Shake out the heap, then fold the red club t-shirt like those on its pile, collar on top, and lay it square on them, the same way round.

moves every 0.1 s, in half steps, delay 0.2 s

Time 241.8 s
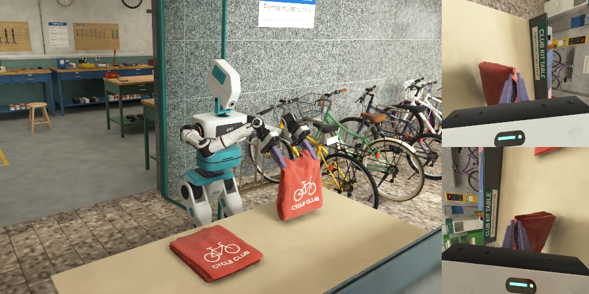C518 R579662691545565439461576552007e483655739 L623662724545565439538424448007e604661827

R500456500e500458500 L500458500e500458502
R500458500e500458500 L500460500e500460502
R500460500e498458500 L500460500e500460502
R500458500e498458500 L500458500e500458502
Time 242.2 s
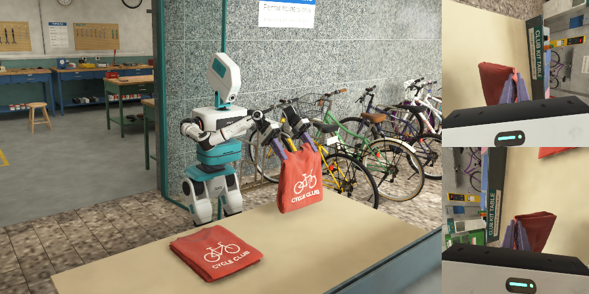C518 R580652691546564439462576552007e483646739 L623652724545565439538424448007e604651827

R498462500e498460498 L500462502e500462502
R498474500e496470499 L500474502e503470504
R500488500e498482498 L500488500
Re498494500
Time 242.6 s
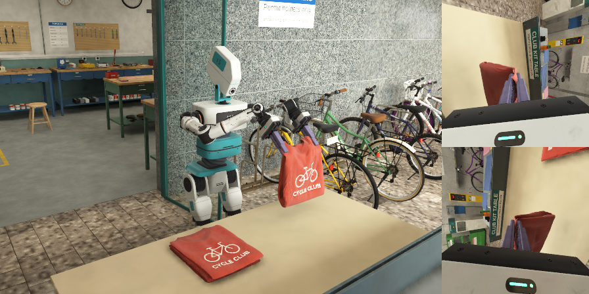C518 R579644691546564439461577552007e483636738 L624644724545565439538424448007e604642827

hold
hold
hold
hold
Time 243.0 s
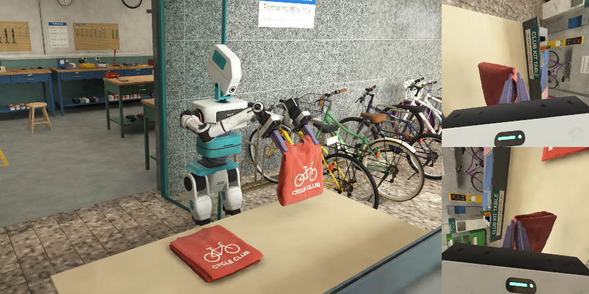C518 R580643691546564439461576552007e482634738 L624643724545565439538424448007e604640828

R500500500
hold
hold
hold
hold
